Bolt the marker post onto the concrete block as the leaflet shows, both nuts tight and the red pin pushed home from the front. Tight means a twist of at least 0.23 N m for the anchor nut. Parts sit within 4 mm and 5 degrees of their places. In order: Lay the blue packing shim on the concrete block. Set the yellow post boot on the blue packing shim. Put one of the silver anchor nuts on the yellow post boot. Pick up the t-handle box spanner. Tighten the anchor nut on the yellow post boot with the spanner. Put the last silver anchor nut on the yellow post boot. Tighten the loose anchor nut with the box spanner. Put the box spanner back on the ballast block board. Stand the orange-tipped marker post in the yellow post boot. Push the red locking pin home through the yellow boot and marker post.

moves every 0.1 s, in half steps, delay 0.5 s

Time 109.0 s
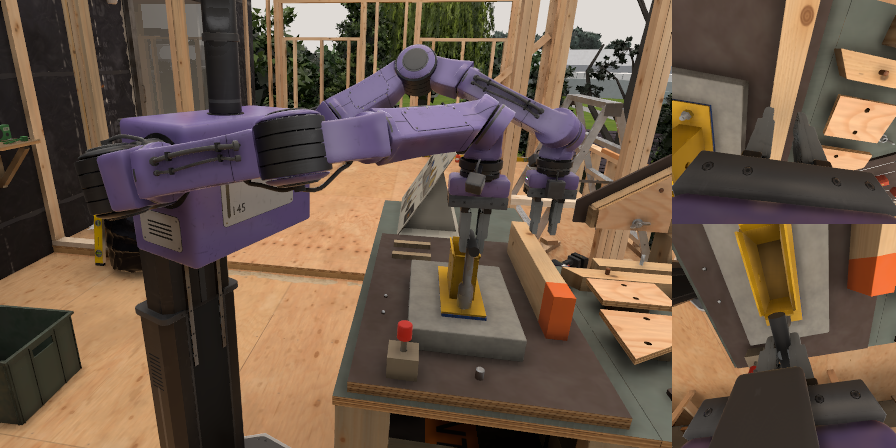C520 R562579435500600500593500463017e487527396 L615588482500600500598500483027e548506524

R498498499500638500500
R498498499500636500500
R498496499500636500500e493472522
R498496499500638500500
R497496500500638500500
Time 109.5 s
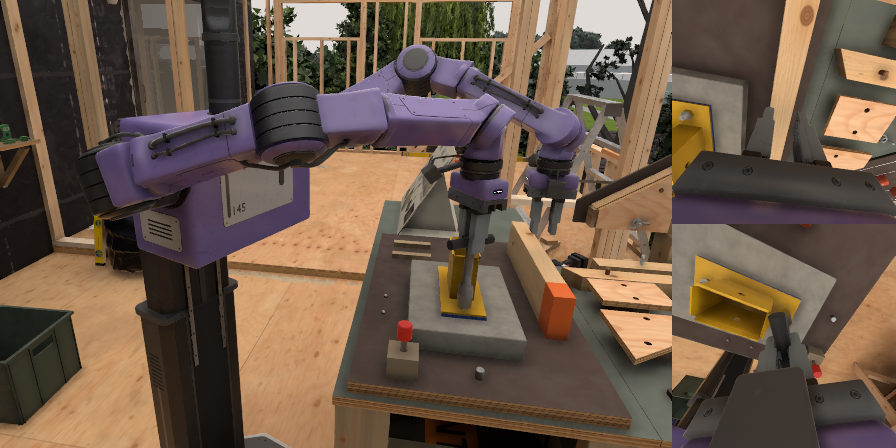C520 R562579435500600500520500402017e486519399 L615588482500600500598500483027e548506524

R497496500500638500500e493474528
R497494500500604500500
R497488500500554500500
R497486500499508502500
R497484500502472501500
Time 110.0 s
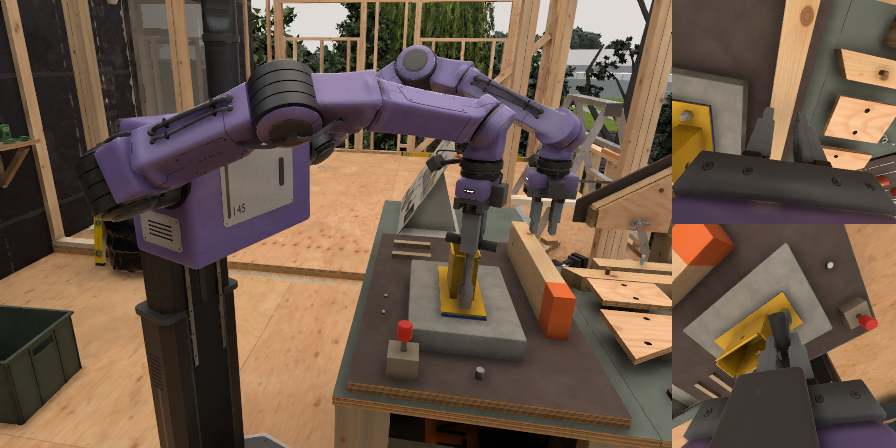C520 R562579435500600500429501430017e484514403 L615588482500600500598500483027e547506524

R497488500502432501500
R498494499500396500500e506520477
R500498500500372500500
R501498498500364500500
R500498500500362500500e509528476
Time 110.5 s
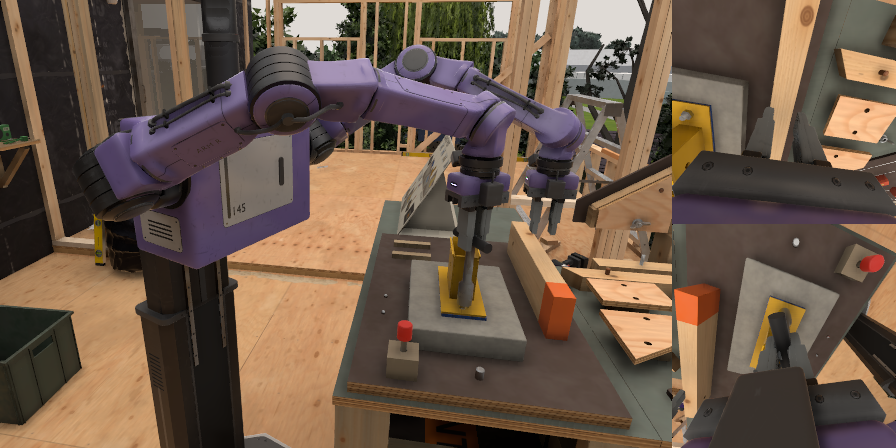C520 R562578435500600500408500462017e484511406 L615588482500600499598500483027e548506524

R500498500498362499500
R498498499498362499500e509532476
R498498499500360500500
R497498500499360502500
R500498500500360500500e508534486
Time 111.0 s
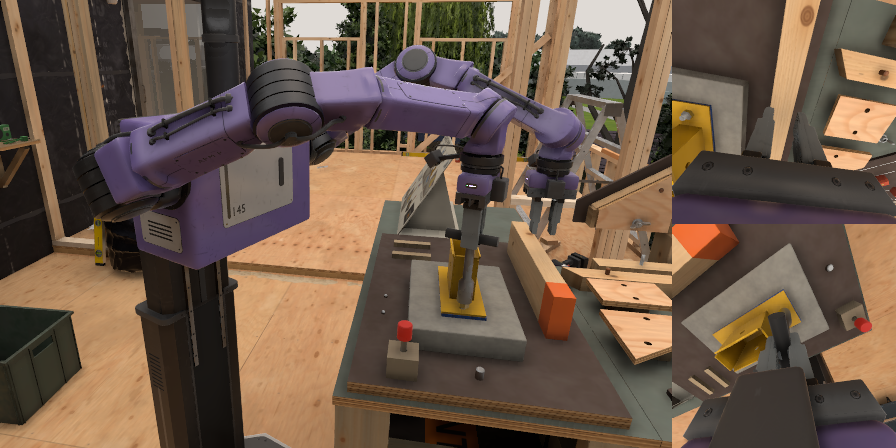C520 R562577435500600500468500405017e485516401 L615588482500600499598500483027e547506524

R500498500500360500500
R500498500500360500500
R498498499498362499500e509534489
R497498500498362499500
R499498502500360500500
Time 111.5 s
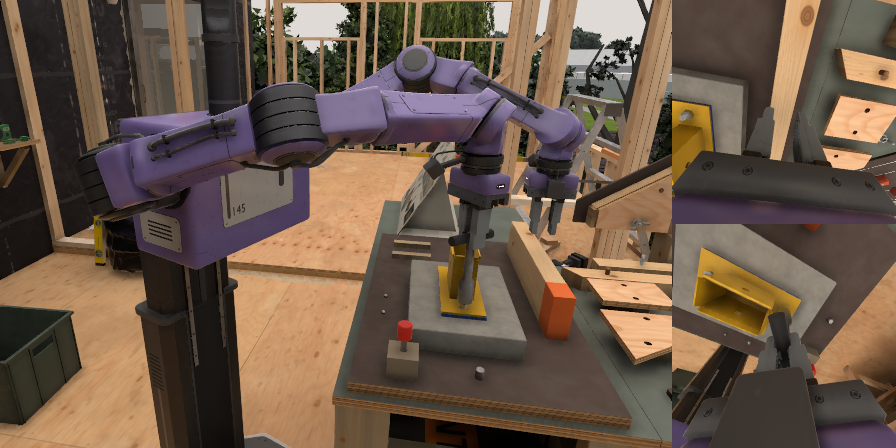C520 R562577435500600500563500422017e486522397 L615588482500600499598500483027e547506524

R500498500500360500500e507538495
R500498500500360500500
R500500500500360500500
R498498499500360500500e506534502
R497498500500360500500
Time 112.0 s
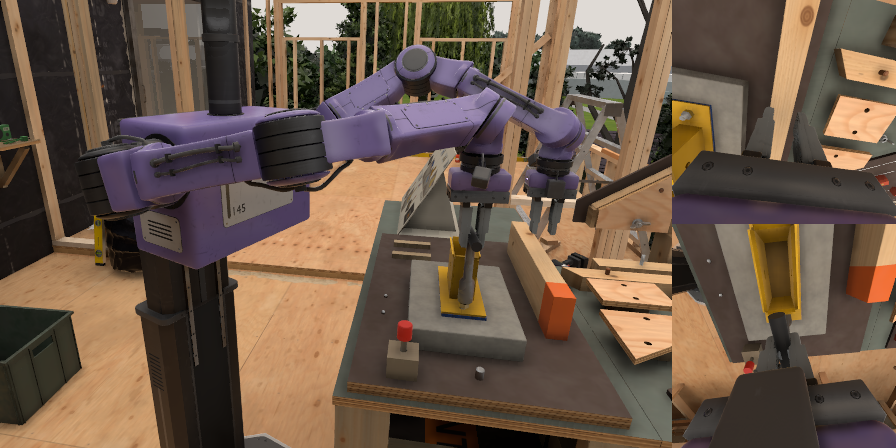C520 R562577435500600500599500511017e488529395 L615588482500600499598500483027e548506524

R499498502500362500500
R499498502498362499500e507536508
R499500502500360500500
R500498500500360500500
R498498499500360500500e505534507
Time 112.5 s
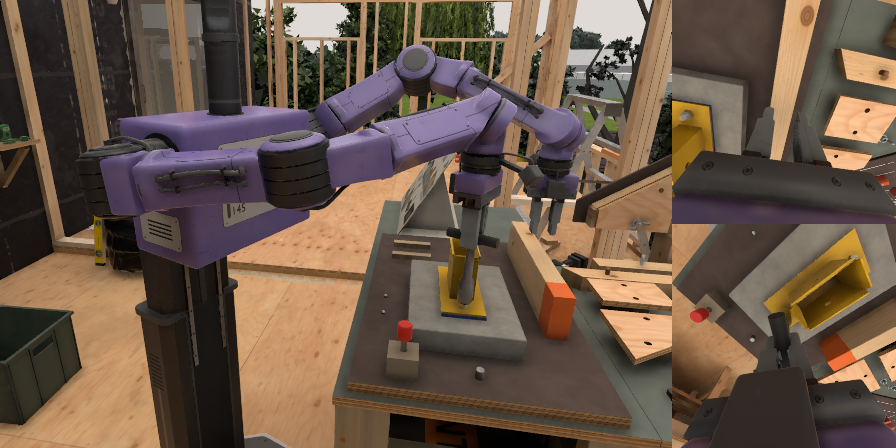C520 R562577435500600500543500590017e489537395 L615588482500600499598500483027e547506524

R498498499500374500500
R499498502500414500500
R500498500500456500500
hold
hold
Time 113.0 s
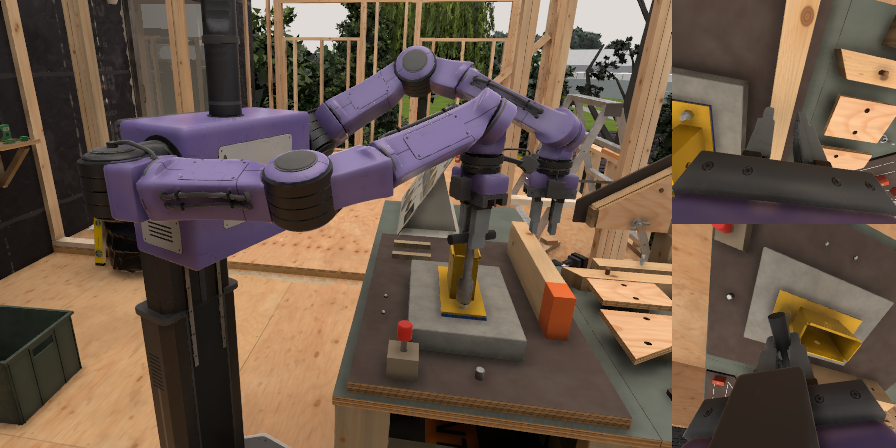C520 R562577435500600500447500585017e490543397 L615588482500600499598500483027e547506524

hold
hold
hold
hold
R498498499
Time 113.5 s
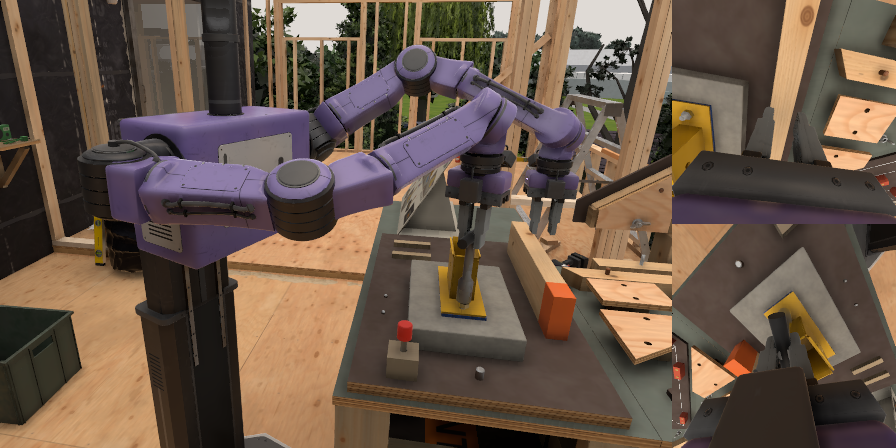C520 R562577435500600500419500559017e490546398 L615588482500600499598500483027e548506524

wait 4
R498498499
R500498497
R500502497
R500506497
R500510500
R500512500
R499510502500512500500
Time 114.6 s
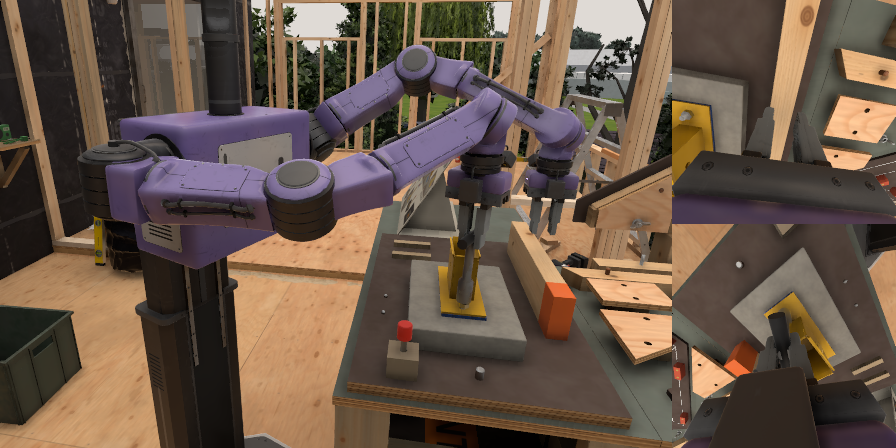C520 R562577435500600500420500559017e490546397 L615588482500600499598500483027e547506524

R498506503500528500500
R498500503500564500500e500490497
R498498503500598500500
R498498503500622500500
R499496502502634501500e495468491
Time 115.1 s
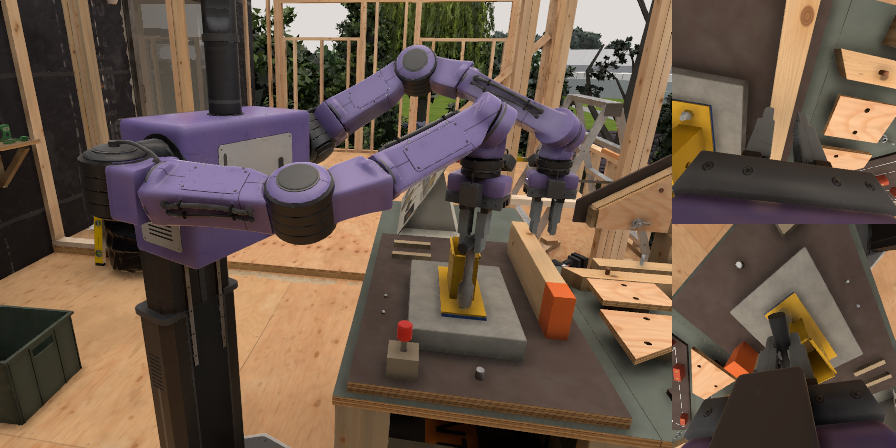C520 R562579434500600500420500561017e490547397 L615588482500600499598500483027e547506524

R500496500502638501500
R498496499502638501500e495470493
R497498500500638500500
R497498500500638500500e495470496
R499496502500640500500
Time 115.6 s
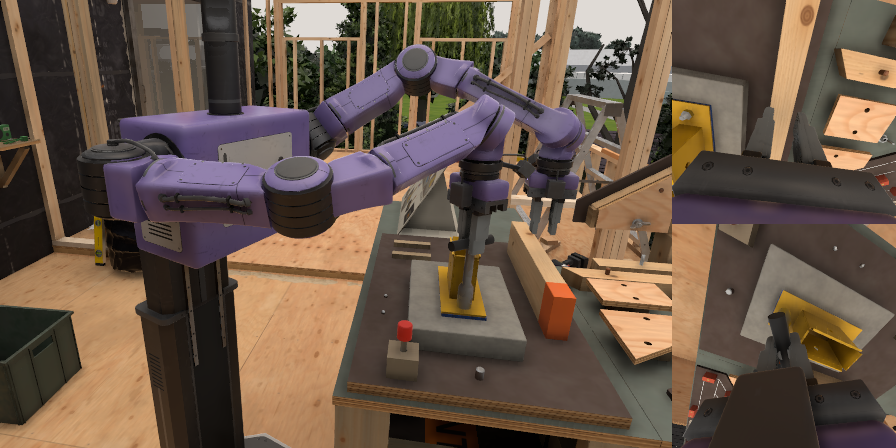C520 R562580435500600499475501597017e490543395 L615588482500600499598500483027e548506524

R499496502500640500500e494472501
R499496502500640500500
R497496500500638500500
R497496500500638500500e492464504
R497496500500638500500
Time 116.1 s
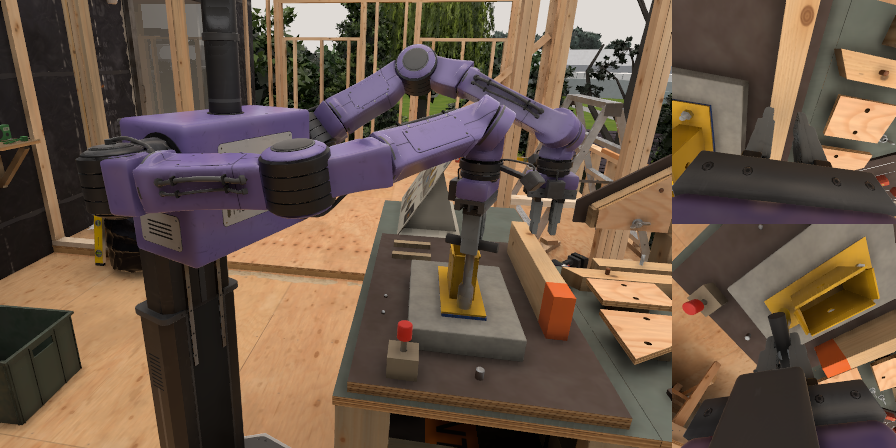C520 R562580435500600500568500574017e489536394 L615588482500600500598500483027e548506524

R497498500500638500500e494468508
R500498500500640500500
R500498500500640500500e493472509
R498498499501640498500
R497496500501638498500
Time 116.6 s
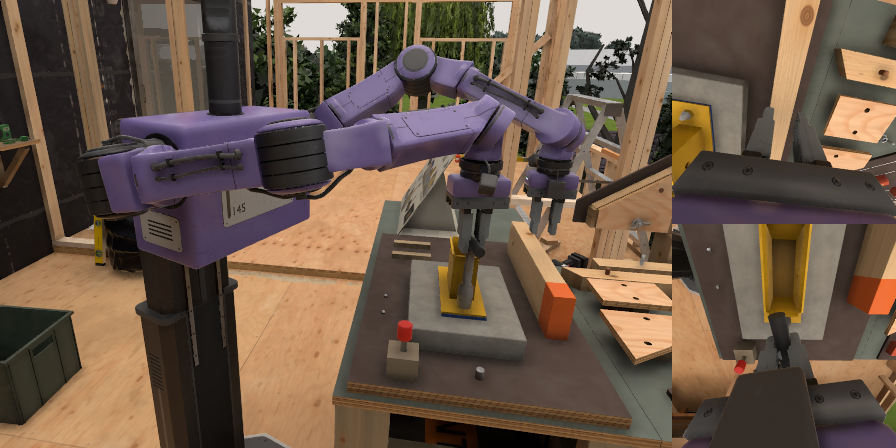C520 R562580435500600500599500483017e488529395 L615588482500600500598500483027e548506524

R497496500500638500500e492468514
R500496500500638500500
R500496500500638500500
R500496500500640500500e490470523
R498496499500640500500
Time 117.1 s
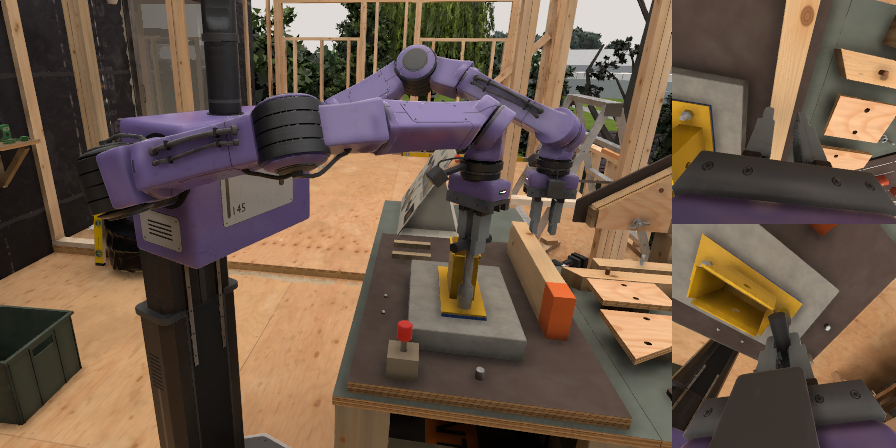C520 R562580435500600500538500408017e486522397 L615588482500600499598500483027e548506524

R498498499500640500500
R498498499500634500500e491476524
R497494500498596499500
R497488500498544499500
R497484500500502500500
